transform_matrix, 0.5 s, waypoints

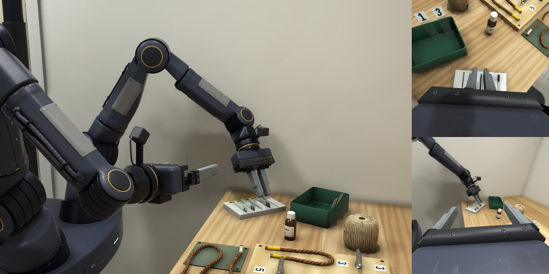R 427 -136 214, 39 92 -7, 92 -38 13, 110. L 564 179 62, 36 -50 -79, -81 -59 0, 14. Camera 622 -970 472, -18 96 -22, 98 19 0
right matrix: -0.092 0.916 0.391 0.427 0.115 -0.381 0.918 -0.136 0.989 0.129 -0.070 0.214; gripper: 0.110
left matrix: 0.467 -0.806 0.363 0.564 -0.635 -0.591 -0.497 0.179 0.615 0.002 -0.788 0.062; gripper: 0.014

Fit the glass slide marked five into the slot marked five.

right matrix: -0.094 0.916 0.391 0.426 0.115 -0.380 0.918 -0.136 0.989 0.131 -0.070 0.214
left matrix: 0.476 -0.806 0.351 0.580 -0.649 -0.591 -0.478 0.192 0.593 -0.001 -0.805 0.056
